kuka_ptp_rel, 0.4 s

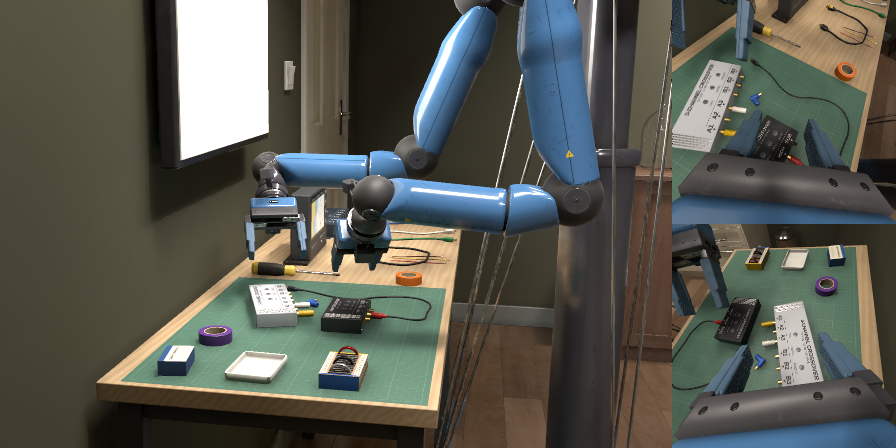R joints 1 14 77 50 -100 83, 490 -57 112, -14 76 -64, 98 19 0, 92. L joints -7 -21 115 45 -80 106, 337 27 111, 14 -72 -68, -98 -19 0, 60. Torso joints 713. Base. Camera 348 1521 481, 2 -98 -19, -100 -2 1

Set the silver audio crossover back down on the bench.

R: PTP_REL {A1 0.48, A2 -0.33, A3 1.24, A4 0.10, A5 -0.94, A6 0.38}
L: PTP_REL {A1 -0.08, A2 -0.05, A3 0.06, A4 -0.03, A5 0.06, A6 0.05}
